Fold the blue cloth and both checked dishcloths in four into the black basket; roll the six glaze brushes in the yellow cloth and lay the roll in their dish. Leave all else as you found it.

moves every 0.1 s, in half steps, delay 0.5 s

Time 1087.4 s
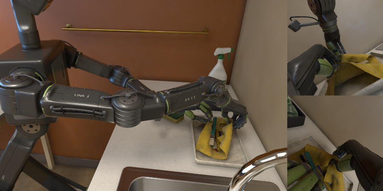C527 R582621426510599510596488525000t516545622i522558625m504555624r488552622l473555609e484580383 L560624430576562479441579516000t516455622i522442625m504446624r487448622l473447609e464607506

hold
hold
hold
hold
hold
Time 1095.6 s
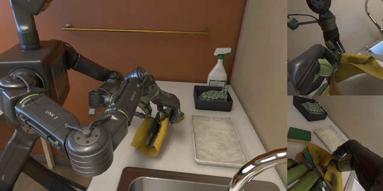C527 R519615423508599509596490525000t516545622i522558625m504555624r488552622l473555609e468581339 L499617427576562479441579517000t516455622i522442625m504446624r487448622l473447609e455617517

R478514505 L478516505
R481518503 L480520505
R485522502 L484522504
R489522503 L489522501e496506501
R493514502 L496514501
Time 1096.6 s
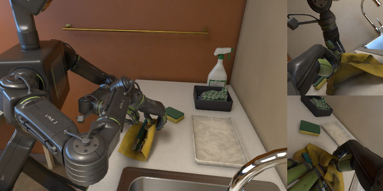C527 R508624425508599509596490525000t516546622i522558625m504555624r488552622l473555609e466586338 L487627428576562479441579517000t516454622i522442625m504446624r487448622l473447609e450624518

R501498502
hold
R500498502
hold
hold
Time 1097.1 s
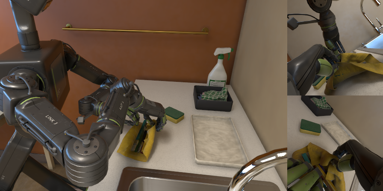C527 R507625425508599509596490525000t516545622i522558625m504555624r488552622l473555609e466586338 L487627428576562479441579517000t516454622i522442625m504446624r487448622l473447609e450624518

hold
R500498502500500498500
R504500501
R508500500500502498500
R510502501
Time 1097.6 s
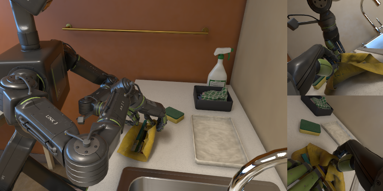C527 R508625425508599509596490525000t516545622i522558625m504555624r488552622l473555609e466586338 L487627428576562479441579517000t516454622i522442625m504446624r487448622l473447609e450624518

R510502501501502496500e500498500
R510502501
R511502499
R508504500500500498500
R508504500499502496500
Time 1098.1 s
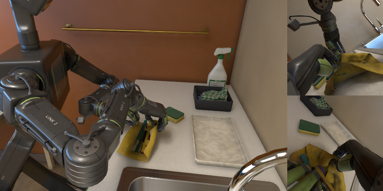C527 R509625424509599510596489524000t516545622i522558625m504555624r488552622l473555609e466587338 L487627428576562479441579517000t516454622i522442625m504446624r487448622l473447609e450624518

R508506500499502496500
R508506500500502498500
R508506500500502498500
R506506501500502498500
R506508501500502498500
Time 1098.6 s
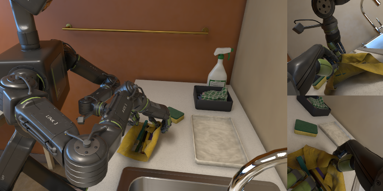C527 R513627424511599510596487523000t516545622i522558625m504555624r488552622l473555609e466587338 L487627428576562479441579517000t516454622i522442625m504446624r487448622l473447609e450623518

R508508500
R508508500500502498500
R506508500
R504508501501502496500
R506508501
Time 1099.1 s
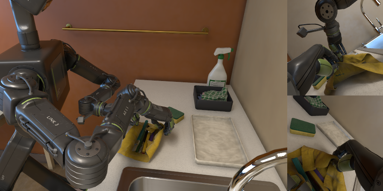C527 R516629424514599510596485522000t516545622i522558625m504555624r488552622l473555609e466588338 L487627428576562479441579517000t516454622i522442625m504446624r487448622l473447609e450623518

R506508501500502498500
R504508499500502498500
R504510501499502498500
R504510501499502498500
R504510501500502498500
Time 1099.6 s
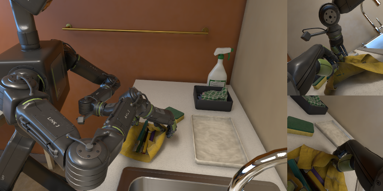C527 R518632423516598510596483520000t516545622i522558625m504555624r488552622l473555609e465590339 L487627428576562479441579517000t516454622i522442625m504446624r487448622l473447609e450623518

R504510501501502496500
R502510500501502496500
R502510500500504498500
R500506500
hold
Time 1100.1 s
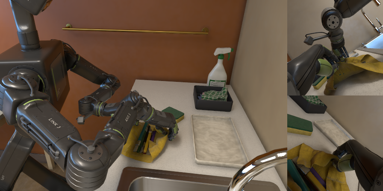C527 R520635423518598510596481518000t516545622i522558625m504555624r488552622l473555609e465592339 L487627428576562479441579517000t516454622i522442625m504446624r487448622l473447609e450623518

hold
hold
hold
hold
hold
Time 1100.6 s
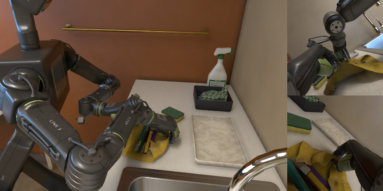C527 R521638423520597510596479516000t516545622i522558625m504555624r488552622l473555609e465594340 L487627428576562479441579517000t516454622i522442625m504446624r487448622l473447609e450623518

hold
hold
hold
R500498502500498500500t502517492
R501500502t501509496i499491496m500499499r500503500l499502500
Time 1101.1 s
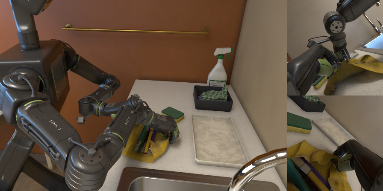C527 R521638423520597510596479516000t516545622i522558625m504555624r488552622l473555609e465594340 L487627428576562479441579517000t516454622i522442625m504446624r487448622l473447609e450623518

R504502501t499496501i499498499m500504501r500507500l499507500
R504502501t499487502i499504500m500507501r500508500l500507500
R504498501t499482503i500507500m500509501r500509500l500509500
R504496501i500506501m500505501
R504496501500500502500t500491500i500507500m500506500r500507500l500508500
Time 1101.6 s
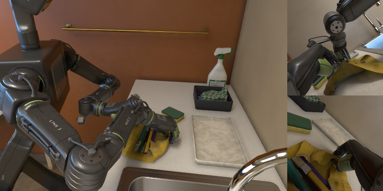C527 R521638423520597511596479516000t516545622i522558625m504555624r488552622l473555609e465594340 L487627428576562479441579517000t516454622i522442625m504446624r487448622l473447609e450623518

R504496501499500504500r500506500
R503492503499500504500t500495500i500506500m500506500r500507500l500507500
R503486503499500504500t500495500i500505500m500505500r500505500l500505500e509484504
R504480501499502506500t500495500i500505500m500505500r500505500l500505500
R502476500498504508500t500495500i500505500m500505500r500505500l500505500
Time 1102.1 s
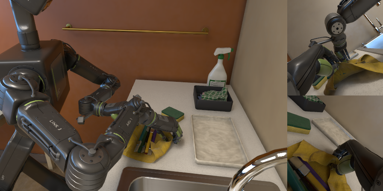C527 R523639423520597511596479516019t515530624i521564625m504564625r488563622l472565609e465594340 L487627428576562479441579517000t516454622i522442625m504446624r487448622l473447609e450623518

R498472501498504510500i500503500
R496470501498504510500
R494468500499504510500
R494468500500504508500
R494470500498502508500
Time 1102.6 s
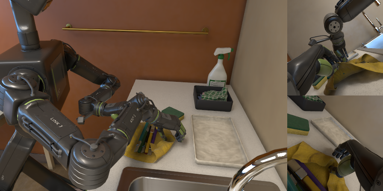C527 R525636423515598510597483516034t515522624i521572625m504572625r488572622l472574609e467592341 L487627428576562479441579517000t516454622i522442625m504446624r487448622l473447609e450624518

R493476502498500508500
R495484503499500506500
hold
hold
hold
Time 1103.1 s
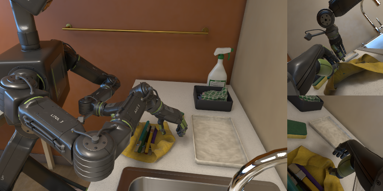C527 R524629422507599508599492512041t515519624i521575625m504575625r488576622l472578609e469587343 L487627428576562479441579517000t516454622i522442625m504446624r487448622l473447609e450624518

hold
hold
R496500501
hold
hold
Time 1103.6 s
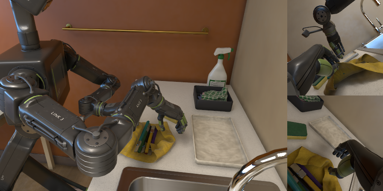C527 R523626422503600507599497512041t515519624i521575625m504575625r488576622l472578609e470585343 L487627428576562479441579517000t516454622i522442625m504446624r487448622l473447609e450624518

hold
R497496505498490500500
R494496507496478499500
R492498506494474499500
R490498506494474499500
R490498506494474499500
R492498506494474499500e497492495
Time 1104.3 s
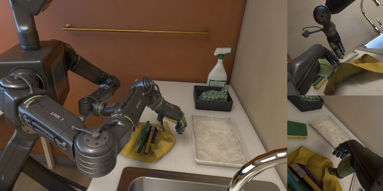C527 R523626422503600507599497512041t515519624i521575625m504575625r488576622l472578609e470585343 L487627428576562479441579517000t516454622i522442625m504446624r487448622l473447609e450624518

R492498506494474499500e499486496
R492498506494474499500e499490496
R490500506494474499500
R490498508494474499500
R492500508494474499500
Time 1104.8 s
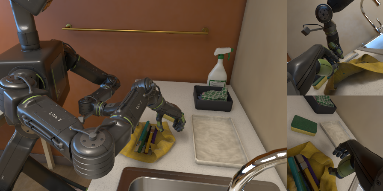C527 R521626423503600502593497537041t515519624i521575625m504575625r488576622l472578609e469585342 L487627428576562479441579517000t516454622i522442625m504446624r487448622l473447609e450624518

R492500506494474499500
R490500506494474499500
R490500506497474497500
R490502506499474498500
R490502508499474498500
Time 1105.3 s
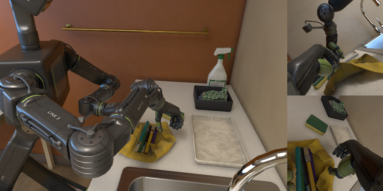C527 R519626424504600497581498559041t515519624i521575625m504575625r488576622l472578609e468583340 L487627428576562479441579517000t516454622i522442625m504446624r487448622l473447609e450624518

R490504508499472498500
R490506506498472500500
R490508506498474500500
R490508508500474498500
R490510506500474498500
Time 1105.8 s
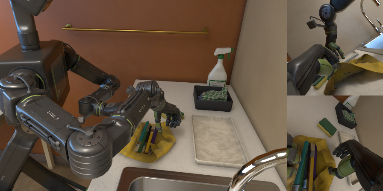C527 R518627426507600495563499577041t515519624i521575625m504575625r488576622l472578609e468582340 L487627428576562479441579517000t516454622i522442625m504446624r487448622l473447609e450624518

R493512504499474498500
R493512502499476498500
R493514502499480498500
R493522502498486500500
R493526502500490500500
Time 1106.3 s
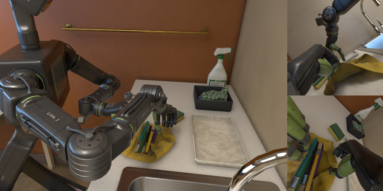C527 R516629427510599496543500590041t515519624i521575625m504575625r488576622l472578609e468584339 L487627428576562479441579517000t516454622i522442625m504446624r487448622l473447609e450624518

R496516501
R498504501500498500500
hold
hold
Rt500501500i500499500m500499500r500499500l500499500
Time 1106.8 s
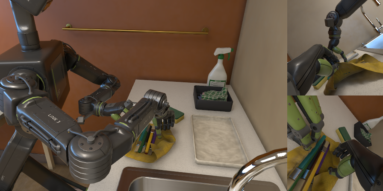C527 R514635428512599497523500597041t515519624i521575625m504575625r488576622l472578609e468586340 L487627428576562479441579517000t516454622i522442625m504446624r487448622l473447609e450624518

R496500501e502490500
R494504500e499496498
R492506500r500499500
R492508500
R494508499
R496508499
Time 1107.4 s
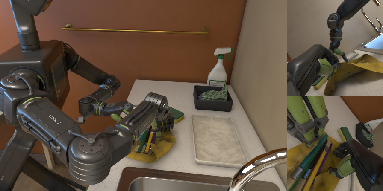C527 R514637428512599498522500598041t515519624i521575625m504575625r488576622l472578609e467587340 L487627428576562479441579517000t516454622i522442625m504446624r487448622l473447609e450624518

R496506501
R498504501t500498500i500502500m500502500r500502500l500502500
R504502501
R508500500t500496500i500504500m500504500r500504500l500504500
R508498500
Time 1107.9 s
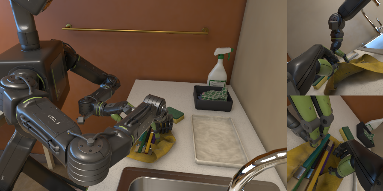C527 R513639427512599498522500598039t515520624i521574625m504574625r488575622l472577609e467587339 L487627428576562479441579517000t516454622i522442625m504446624r487448622l473447609e450624518

R509498498t500496500i500503500m500503500r500503500l501503500
R509498498t500496500i500503500m500503500r500503500l501503500
R508498500t500499500i500501500m500501500r500501500l500501500
R508498500t500496500i500504500m500504500r500504500l500503500
R508496500l500503500
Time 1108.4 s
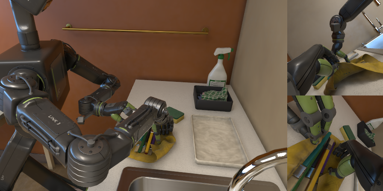C527 R514640427512599498522500598044t515518624i521576625m504577625r488577622l472579609e467588340 L487627428576562479441579517000t516454622i522442625m504446624r487448622l473447609e450624518

R509496498t500495500i500505500m500505500r500505500l500504500
R509498498l500503500
R508498500t500495500i500505500m500504500r500505500
R508498500m500503500l501501500
R509498498t500495500i500504500m500505500r500505500l500504499
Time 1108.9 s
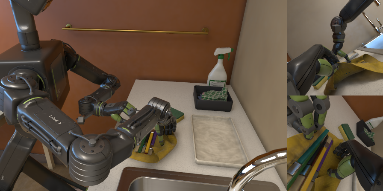C527 R517641426512599498522500598052t515513624i521580625m504581625r488581622l472583609e467588340 L487627428576562479441579517000t516454622i522442625m504446624r487448622l473447609e450624518

R509498498i500503500r500503500
R509498498t500497500i500503500m500503500r500503500l500503499
R509498498t500497500i500503500m500503500r500503500l500503499
R508498500t500499500i500501500m500501500r500501500l500501500
R508498500t500496500i500504500m500504500r500503500l500503499
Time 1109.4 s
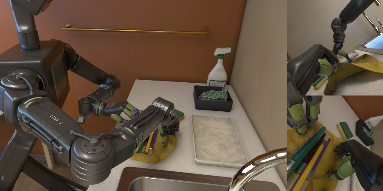C527 R520641425512599498522500598066t515506624i521588625m504587625r487588622l472589609e468589341 L487627428576562479441579517000t516454622i522442625m504446624r487448622l473447609e450624518

R508498500i500503500m500503500
R509498498t500495500i500505500m500505500r500505500l500504498
R509496498498500500500
R508496500499500498500t500496500i500504500m500504500r500505500l500504498
R508498500499500496500r500503500
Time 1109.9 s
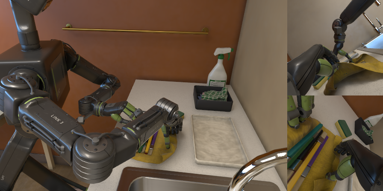C527 R523641425512599498522500598075t515502624i521592626m504592625r487593622l472594608e469589342 L487627428576562479441579517000t516454622i522442625m504446624r487448622l473447609e450624518

R509498498499500496500t500496500i500504500m500504500r500504500l499506497
R509496498499500496500
R508496500498500493500t501497500i500502500m500504500r500503500l499504498
R508496500498500493500t501498499i500502499m500503500r500503500l500504498
R506498500499500496500i500501500l500503498
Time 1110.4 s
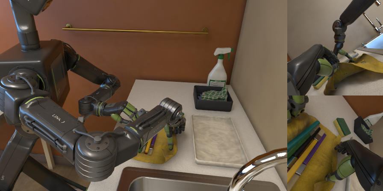C527 R526641424513599497522500598087t515496624i521598626m504598625r487598622l473596607e470589344 L487627428576562479441579517000t516454622i522442625m504446624r487448622l473447609e450624518

R507496498499500496500t500498499i500504499m500503500r500503500l500504498
R507496498500500494500
R509496498500500494500
R508498500499500496500t500499500
R508498500497500495500
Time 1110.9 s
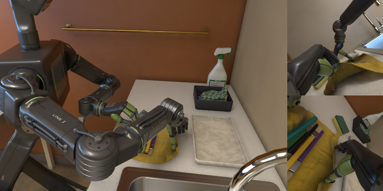C527 R529640423517598496522501598096t515490624i521602626m504603625r487604622l472601604e470589344 L487627428576562479441579517000t516454622i522442625m504446624r487448622l473447609e450624518

R508496500498500493500
R506496500
hold
R500498502500500498500
hold
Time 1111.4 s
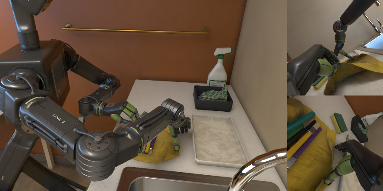C527 R532640422522597495522500598096t515488623i521604625m504606625r487607622l472605602e470589344 L487627428576562479441579517000t516454622i522442625m504446624r487448622l473447609e450624518

hold
hold
hold
hold
hold
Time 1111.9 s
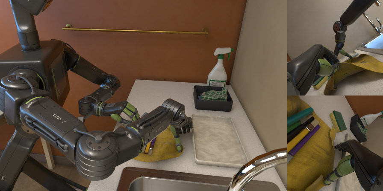C527 R534640422525597494522500598096t515488623i521604625m504606625r487607622l472605602e470589344 L487627428576562479441579517000t516454622i522442625m504446624r487448622l473447609e450624518

R498496500
R498494493502500499500
R497494489507502498500e491494485
R498494485509502498500e488498482
R500494484509500498500
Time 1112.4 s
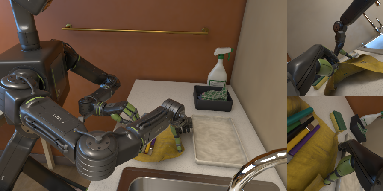C527 R534640422525597495522500598096t515488623i521604625m504606625r487607622l472605602e470589344 L487627428576562479441579517000t516454622i522442625m504446624r487448622l473447609e450624518

R500494484509500498500
R500492484509500498500
R500492484507500498500
R500494484507500498500
R498494485507500498500
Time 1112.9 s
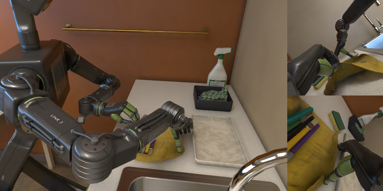C527 R535639420526596498522495597096t515488623i521604625m504606625r487607622l472605602e468588341 L487627428576562479441579517000t516454622i522442625m504446624r487448622l473447609e450624518

R500496484506500500500
R500496485504498499500
R500494485502500499500
R500494485502500499500
R500494485
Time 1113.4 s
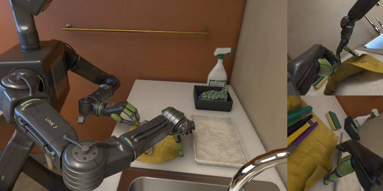C527 R535638415528596506522487597096t515488623i521604625m504606625r487607622l472605602e464590337 L487627428576562479441579517000t516454622i522442625m504446624r487448622l473447609e450624518

R500492485
R499486487
R496478491498500501500
R493472494497500505500
R488466499494500509500
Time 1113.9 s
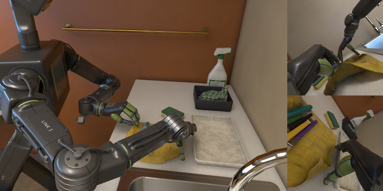C527 R536637410529595510522483596096t515488623i521604625m504606625r487607622l472605602e461591334 L487627428576562479441579517000t516454622i522442625m504446624r487448622l473447609e450624518

R483466502493498511500
R478470505493498511500
R476474506494500509500
R482484506497500505500
R493494502
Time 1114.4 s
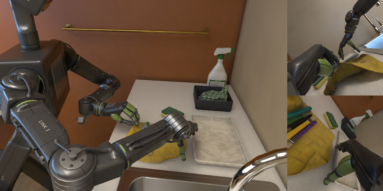C527 R535633407527596509522484596096t515488623i521604625m504606625r487607622l472605602e460589333 L487627428576562479441579517000t516454622i522442625m504446624r487448622l473447609e450624519

hold
hold
hold
hold
R480500522500500498500e499494498
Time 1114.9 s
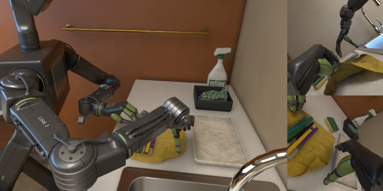C527 R530627407519598504522492597096t515488623i521604625m504606625r487607622l472605602e461585333 L487627428576562479441579517000t516454622i522442625m504446624r487448622l473447609e450624519

R462504542503500495500
R455510548506500491500
R453516546506500491500
R461520538507500489500
R470524529507502489500 L498498501
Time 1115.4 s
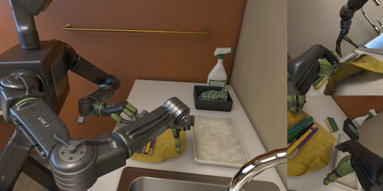C527 R531627407519598504522491597096t515488623i521604625m504606625r487607622l472605602e461585333 L487627428576562479441579517000t516454622i522442625m504446624r487448622l473447609e450624518

R478526521505502489500
R484524513502500490500
R493520504500500492500
R500516502
R504512501
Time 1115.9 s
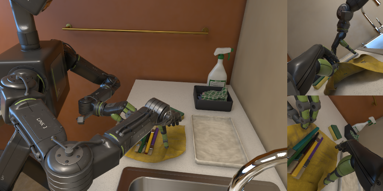C527 R520631418526596509521485597096t515488623i521604625m504606625r487607622l472605602e459586331 L487627428576562479441579517000t516454622i522442625m504446624r487448622l473447609e450623519

R509506498
R512500495
R514498495
R514496495500502498500
R512496493
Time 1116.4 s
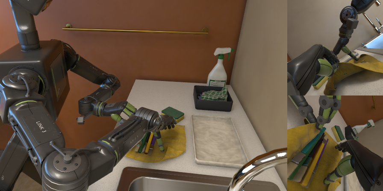C527 R518637421533594511521481596096t515488623i521604625m504606625r487607622l472605602e457590330 L487627428576562479441579517000t516454622i522442625m504446624r487448622l473447609e450624519

R512498493
R513498491
R511498490
R511498488
R512498487
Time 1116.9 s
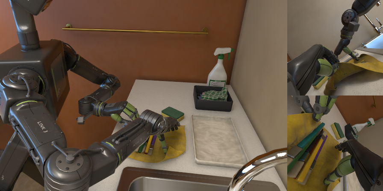C527 R522638420534593511521481596096t515488623i521604625m504606625r487607622l472605602e458590330 L487627428576562479441579517000t516454622i522442625m504446624r487448622l473447609e450624519

R512496487
R512496487
R512498487
R512498485
R510498484e500492498
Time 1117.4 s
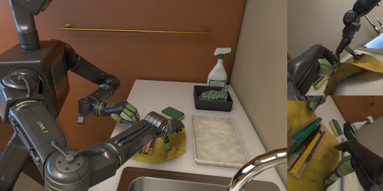C527 R525638417534593511521481596096t515488623i521604625m504606625r487607622l472605602e458590330 L487627428576562479441579517000t516454622i522442625m504446624r487448622l473447609e450624518

R510496484e502496500
R512496485
R510498484
R510496484
R510494484
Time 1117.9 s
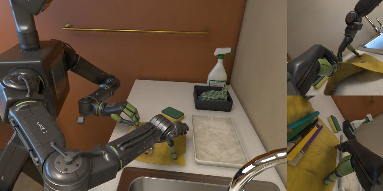C527 R529638412534593511521481596096t515488623i521604625m504606625r487607622l472605602e457590330 L487627428576562479441579517000t516454622i522442625m504446624r487448622l473447609e450624519

R510494484
R508492486
R505488487
R505482489
R502476492
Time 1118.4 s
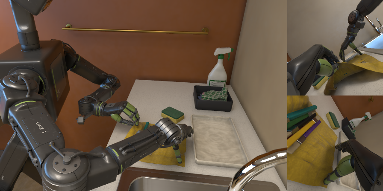C527 R533638407534593511521481596096t515488623i521604625m504606625r487607622l472605602e457590330 L487627428576562479441579517000t516454622i522442625m504446624r487448622l473447609e450624519

R492470498
R483466502
R474462506
R469464509
R478476507
